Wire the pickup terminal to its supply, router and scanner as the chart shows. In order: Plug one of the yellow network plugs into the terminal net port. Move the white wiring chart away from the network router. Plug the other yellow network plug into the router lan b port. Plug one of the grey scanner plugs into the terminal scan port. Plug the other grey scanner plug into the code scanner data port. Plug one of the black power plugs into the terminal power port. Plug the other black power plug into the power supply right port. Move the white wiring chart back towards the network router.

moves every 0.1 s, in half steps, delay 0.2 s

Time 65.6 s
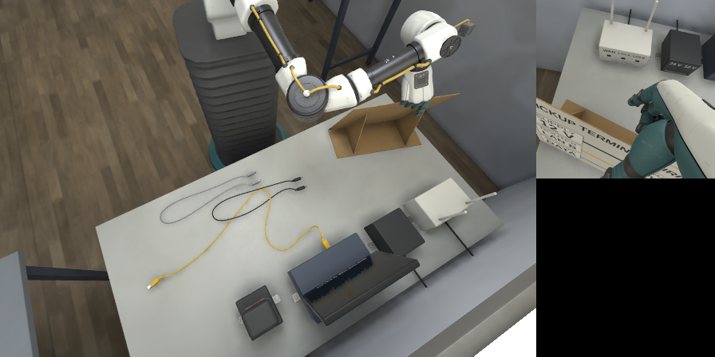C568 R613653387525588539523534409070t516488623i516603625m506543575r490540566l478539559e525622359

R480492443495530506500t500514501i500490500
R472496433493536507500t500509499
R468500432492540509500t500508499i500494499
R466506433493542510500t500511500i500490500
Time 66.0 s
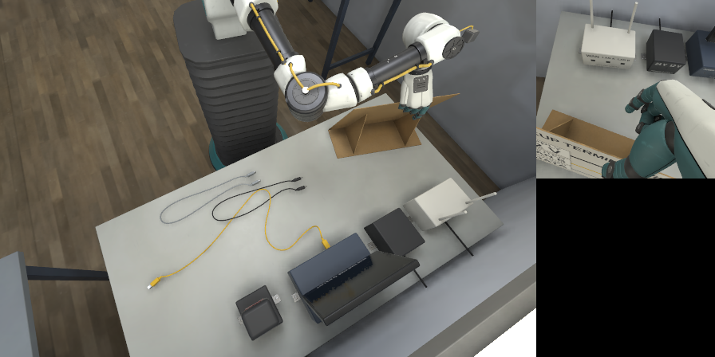C568 R610652379528590534510532406048t515504625i515590626m506543575r490540566l478539559e523619357

R465512438493542510500t500512500i500489500
R462518440493542510500t500511500i500489500
R461522445492542509500t500509500i500488500
R460524449493542507500t500508500i500489500
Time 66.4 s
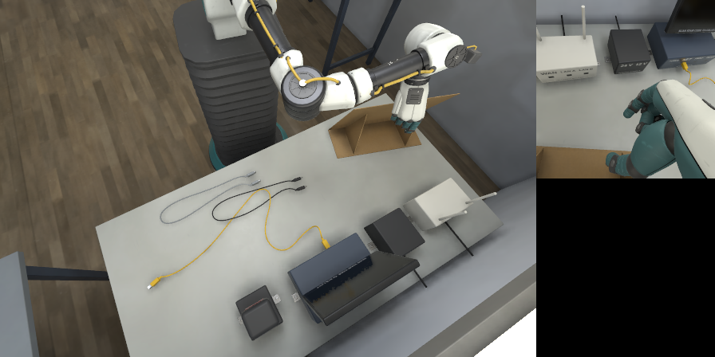C568 R603655364529593520479527406027t515518625i515578626m506543575r490540566l478539559e520611353

R459526451493540507500t501505499i501492499m500500499
R457528452493540507500t500502500i500497500m500501500
R455530455493542510500t501506498i501491498m500500499
R453532456493542510500t501516496i502482495m500500497r500500497l501501498
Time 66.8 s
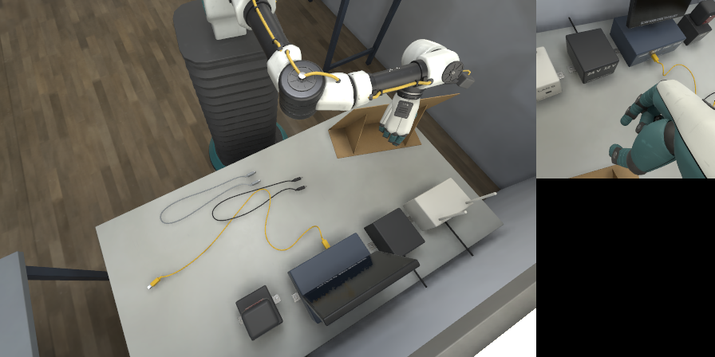C568 R597660355529595510457522413015t515526624i516567625m506543574r490540566l478539559e518608352

R453534459493542507500t500503499i500496499m500499500r499500500l501500500
R453534459493542507500t499495502i498508502m500500501r500500501
R452534461493542507500
R449536464493542507500
